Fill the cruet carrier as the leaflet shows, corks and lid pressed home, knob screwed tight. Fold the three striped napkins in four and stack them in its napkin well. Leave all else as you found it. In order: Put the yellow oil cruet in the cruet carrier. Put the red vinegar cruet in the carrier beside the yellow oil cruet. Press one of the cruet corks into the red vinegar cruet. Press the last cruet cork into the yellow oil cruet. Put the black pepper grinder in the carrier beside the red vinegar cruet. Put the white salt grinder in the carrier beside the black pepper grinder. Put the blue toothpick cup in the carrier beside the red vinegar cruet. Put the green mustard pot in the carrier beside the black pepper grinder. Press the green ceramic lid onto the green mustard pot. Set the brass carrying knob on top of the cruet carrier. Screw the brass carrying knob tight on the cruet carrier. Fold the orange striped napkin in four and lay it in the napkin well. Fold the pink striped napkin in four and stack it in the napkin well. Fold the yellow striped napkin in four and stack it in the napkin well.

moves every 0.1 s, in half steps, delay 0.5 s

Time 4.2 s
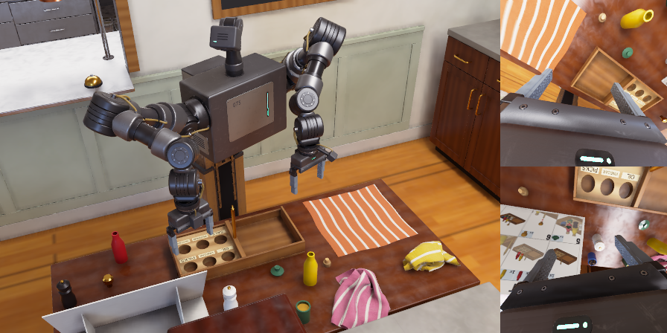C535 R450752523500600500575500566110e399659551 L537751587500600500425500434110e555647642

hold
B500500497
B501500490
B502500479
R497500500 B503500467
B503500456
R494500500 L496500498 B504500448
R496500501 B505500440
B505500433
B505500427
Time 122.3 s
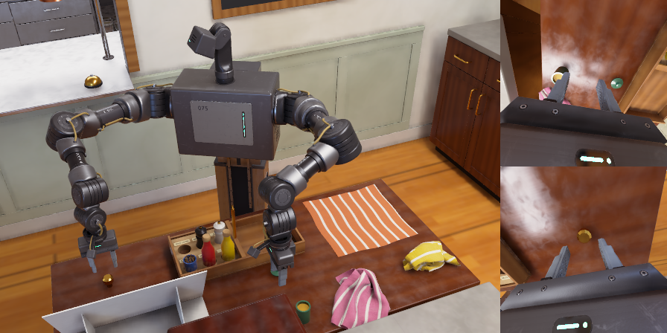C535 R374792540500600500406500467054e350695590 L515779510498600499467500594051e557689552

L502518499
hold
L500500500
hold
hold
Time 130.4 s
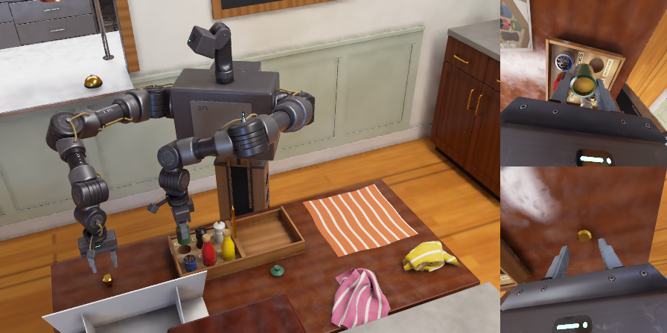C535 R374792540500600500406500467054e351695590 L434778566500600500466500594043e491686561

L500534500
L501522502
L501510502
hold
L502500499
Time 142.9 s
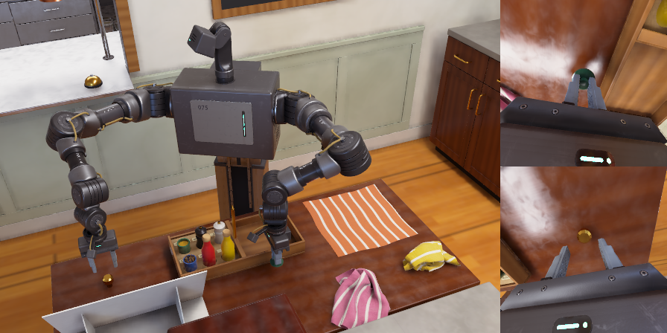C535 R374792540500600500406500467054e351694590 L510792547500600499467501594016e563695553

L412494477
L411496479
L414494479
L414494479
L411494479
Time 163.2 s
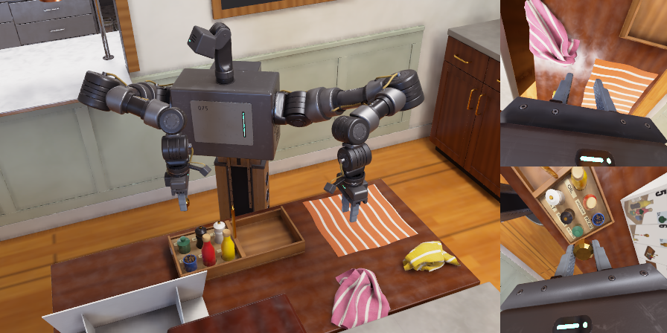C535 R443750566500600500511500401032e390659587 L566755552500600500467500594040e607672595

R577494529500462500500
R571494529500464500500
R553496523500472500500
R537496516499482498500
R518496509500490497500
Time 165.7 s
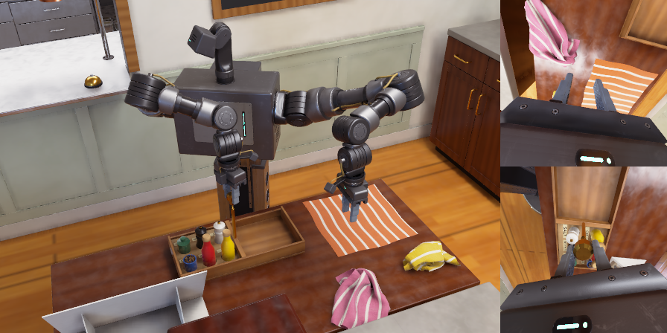C535 R476757579500600500563500422032e419661585 L566755552500600500467500594040e607672595

R500504500
R500504500
R500506500
R500506500
R500506500
R498504501
R498504501
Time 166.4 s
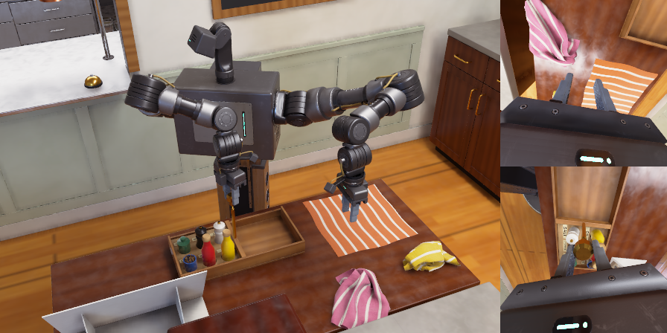C535 R475758579500600500563500422032e419662584 L566755552500600500467500594040e607672595

R498506501
R500506500
R501506502
R500504500
R498504501
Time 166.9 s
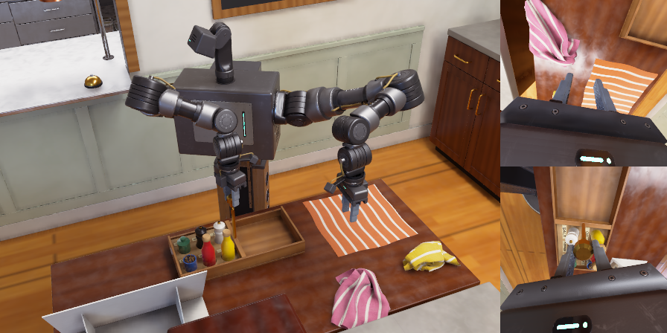C535 R475760579500600500563500423032e419663584 L566755552500600500467500594040e607672595

R500498500
hold
hold
hold
hold
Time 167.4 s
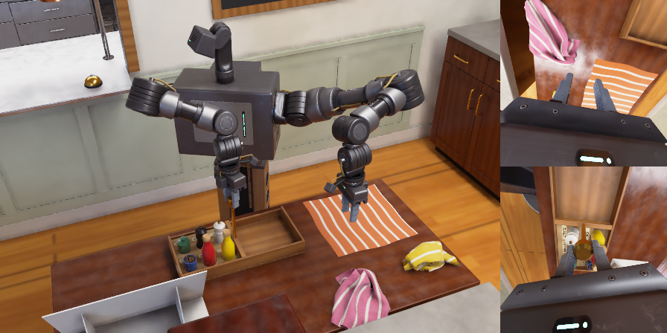C535 R475761578500600500563500422032e420664583 L566755552500600500467500594040e607672595

hold
R501500502500508500500
R501500502500534500500
R501504502500560500500
R501504502500576500500
R501504502500580500500
R501502502500580500500
R501502502500580500500
R500502500500580500500
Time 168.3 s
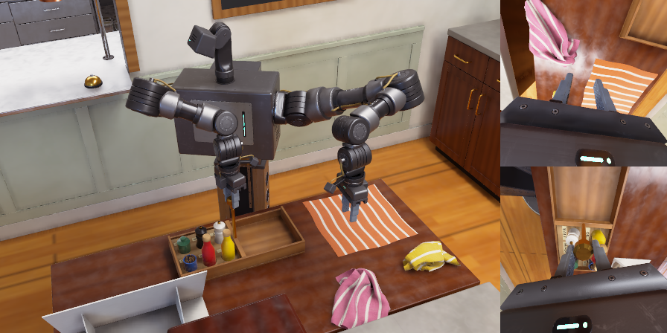C535 R475761579500600500553500415032e419665583 L566755552500600500467500594040e607672595

R500504500500580500500
R500502500500580500500
R500502500500580500500
R500502500500580500500
R500504500500580500500
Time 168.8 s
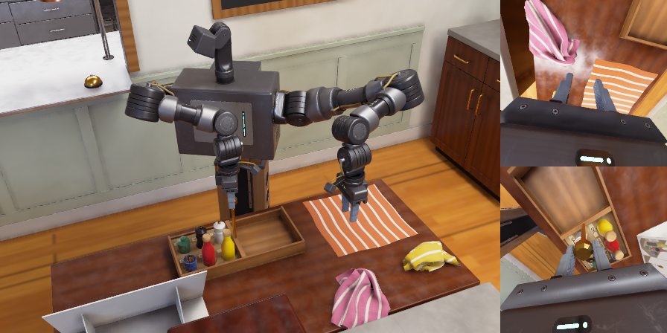C535 R475761579500600500491500400032e418669580 L566755552500600500467500594040e607672595

R500504500500582500500
R500502500500580500500
R500502500500580500500
R500502500500580500500
R500502500500580500500
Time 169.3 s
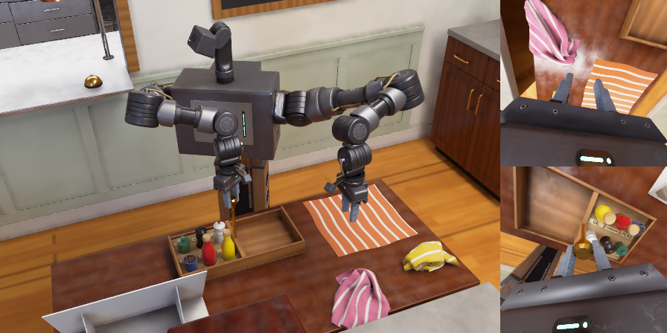C535 R475761579500600500432500427032e417672579 L566755552500600500467500594040e607672595

R499504498500580500500
R499502498500580500500
R499502498500580500500
R499502498500580500500
R499504498500580500500
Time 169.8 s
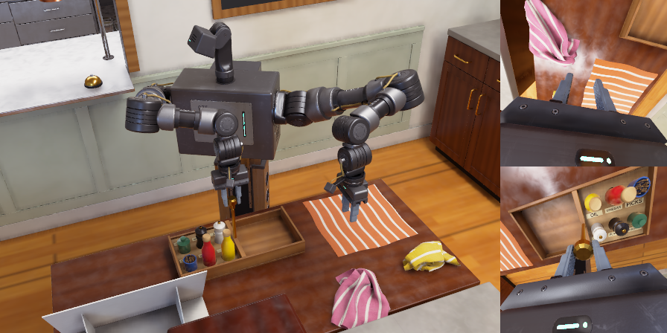C535 R476761579500600500401500483032e416676577 L566755552500600500467500594040e607672595

R499504498500580500500
R499502498500580500500
R499502498500580500500
R497502500500578500500
R497504500500578500500
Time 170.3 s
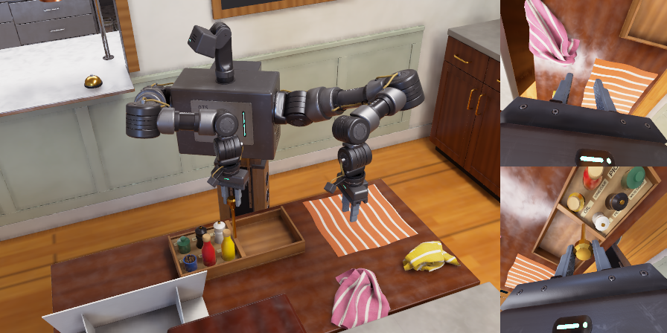C535 R476761579500600500412500547032e416680576 L566755552500600500467500594040e607672595

R497504500500578500500
R497502500500580500500
R497502500500580500500
R497502500500578500500
R497504500500578500500
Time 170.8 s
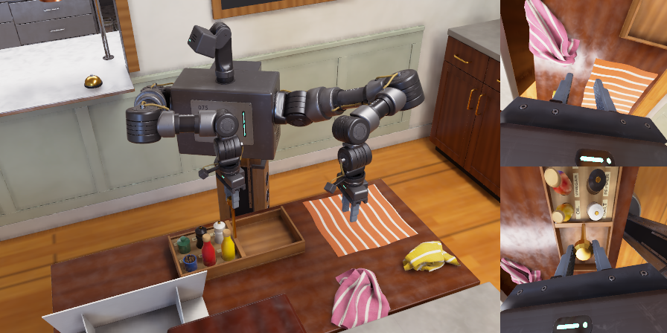C535 R476761579501600500459500591032e416683575 L566755552500600500467500594040e607672595

R497504500500578500500
R497502500500580500500
R497502500500580500500
R498502501500570500500
R498502501500544500500
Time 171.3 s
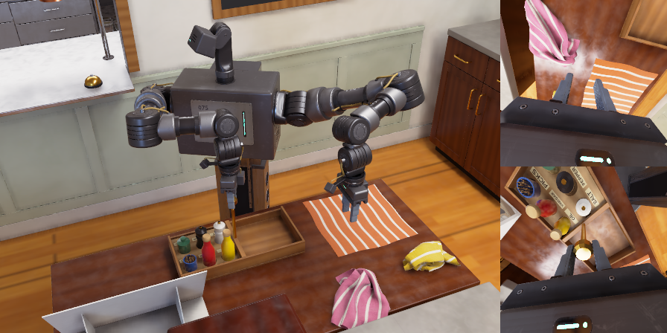C535 R476761579500600500523500597032e416685574 L566755552500600500467500594040e607672595

hold
hold
hold
R498502501500500500505
hold
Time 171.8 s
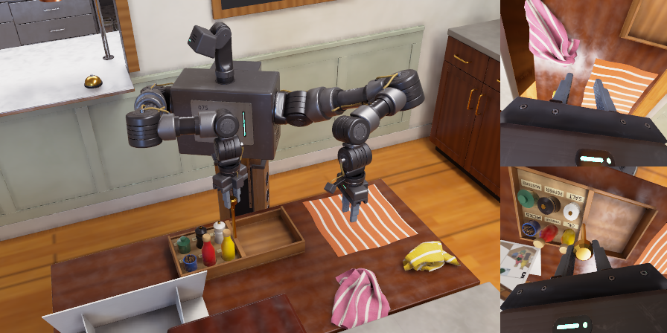C535 R476761578500600500575500566032e416685574 L566755552500600500467500594040e607672595

hold
hold
hold
hold
R500500500500500500518
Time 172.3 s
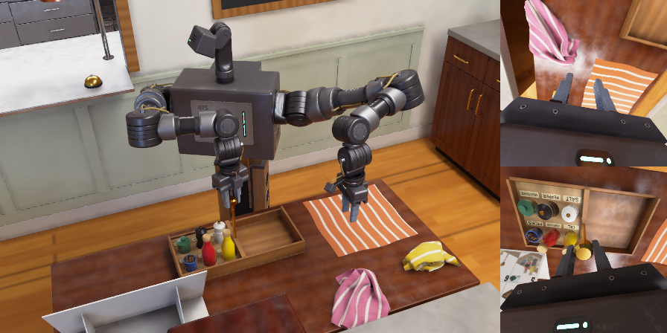C535 R476761578500600500578500563032e416685574 L566755552500600500467500594040e607672595

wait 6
R498500501500484500500
R498500501500440500500
R498500501500396500500
R500500500500372500500
R499500498498364501500
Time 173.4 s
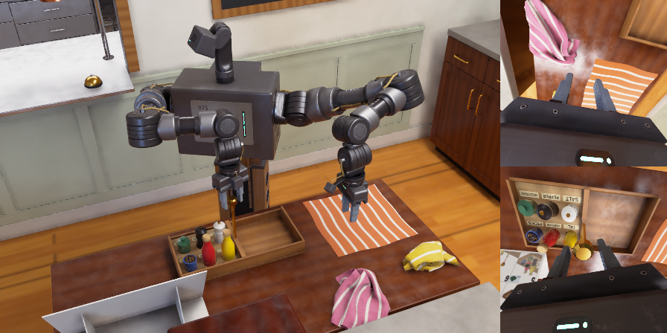C535 R476761578500600500578500563050e416685574 L566755552500600500467500594040e607672595

R500498500498364501500
R500498500498364501500
R500500503501364502500
R498500501500364500500
R500500500500366500500
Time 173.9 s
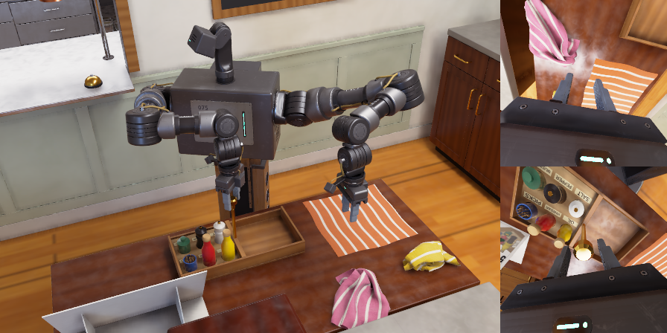C535 R476762578500600500522500598050e416682575 L566755552500600500467500594040e607672595

R499500498498364501500
R500500500498364501500
R500500500498364501500
R500500500500364500500
R500498500500378500500
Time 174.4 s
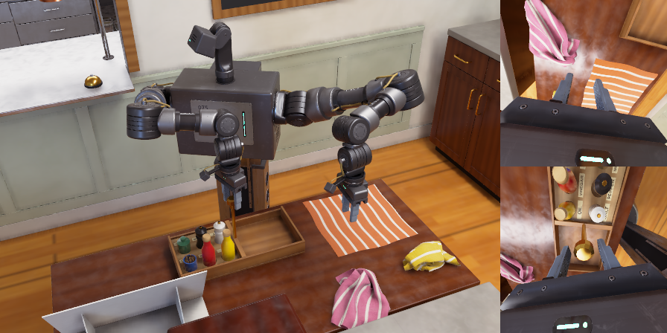C535 R476761579500600500422500562050e416678576 L566755552500600500467500594040e607672595

R498498501500424500500
R498500501
R500500500500494500500
hold
hold
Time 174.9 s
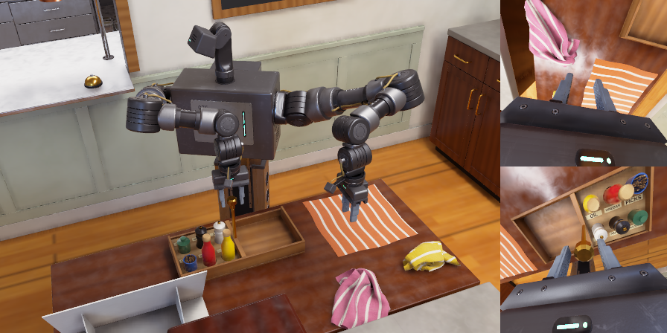C535 R476761578500600499410500457050e417674578 L566755552500600500467500594040e607672595

hold
R499500498500500500496
hold
hold
R498500501500500500496
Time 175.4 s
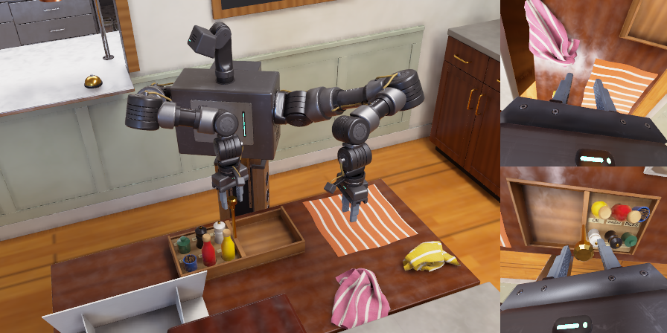C535 R476761578500600499422500437050e417673578 L566755552500600500467500594040e607672595

R498500501500500500496
R501500502500500500496
R500500500500500500496
R500500500500500500496
R500498500500500500496
R500498500500500500496
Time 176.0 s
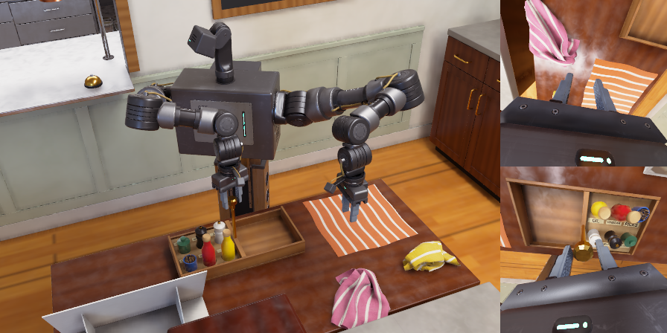C535 R476761578500600499422500437042e417673578 L566755552500600500467500594040e607672595

R498500501500500500496
R498500501500500500496
hold
R498500501500500500496
hold
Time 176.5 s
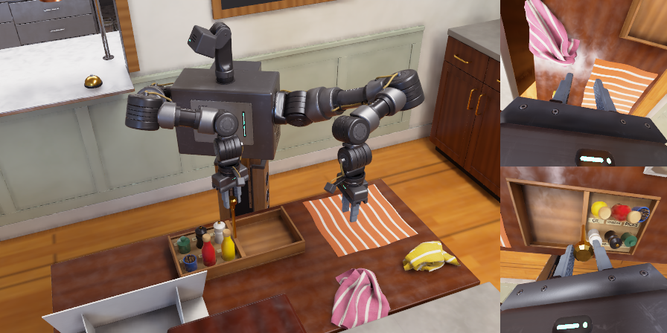C535 R476761578500600499422500437033e417673578 L566755552500600500467500594040e607672595

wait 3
R500500500500504500500
R500500500500516500500
R500500500500528500500
R500500500500534500500
R500500500500536500500
R498500501500536500500
R498500501500536500500
